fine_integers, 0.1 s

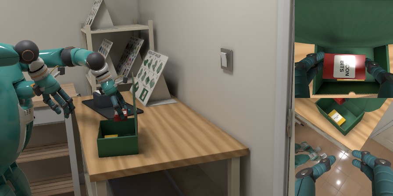R 374 -385 218, 29 32 -90, 76 -65 2, 36, tips 0 -27 146, 12 26 147, -12 26 147. L 562 -149 129, 38 0 -92, -1 -100 -1, 83, tips 0 52 146, 12 -48 146, -12 -48 147. Base. Camera 625 -1536 539, 3 97 -25, 100 -5 -6
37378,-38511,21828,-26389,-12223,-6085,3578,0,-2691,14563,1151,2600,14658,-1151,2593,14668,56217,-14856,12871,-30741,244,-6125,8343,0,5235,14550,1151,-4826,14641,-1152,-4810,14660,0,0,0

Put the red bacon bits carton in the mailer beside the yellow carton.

37375,-38472,21840,-26377,-12221,-6098,3556,0,-2665,14589,1151,2608,14652,-1152,2602,14662,56929,-17549,12975,-30730,-320,-6261,6848,0,3263,14462,1151,-3293,14554,-1152,-3163,14569,2,-8,0
